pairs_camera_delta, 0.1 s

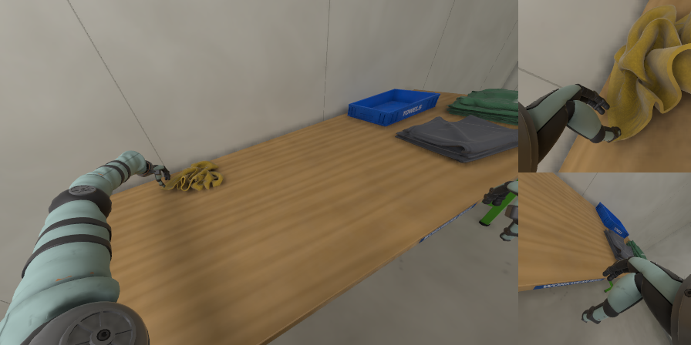R 467 86 336, 23 71 66, 43 -68 59, 68, tips 13 -1 105, 17 80 105, 4 80 105. L -430 42 795, 9 77 63, 4 63 -78, 36, tips 13 -15 104, 18 -63 105, 3 -64 105. Base. Head 35 22. Camera 450, -16 -80 -58

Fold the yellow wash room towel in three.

R: position x=+0 y=+0 z=+0 grip=-1 thumb thumb_x=+0 thumb_y=+0 thumb_z=+0 index index_x=+0 index_y=+0 index_z=+0 middle middle_x=+0 middle_y=+0 middle_z=+0 | L: position x=+1 y=+4 z=+2 rotation rx=+0.1 ry=-0.1 rz=+0.0 grip=+1 thumb thumb_x=+0 thumb_y=+1 thumb_z=+0 index index_x=+0 index_y=-1 index_z=+0 middle middle_x=+0 middle_y=-1 middle_z=+0 | base forward=+0 left=+0 turn_left=+0.0
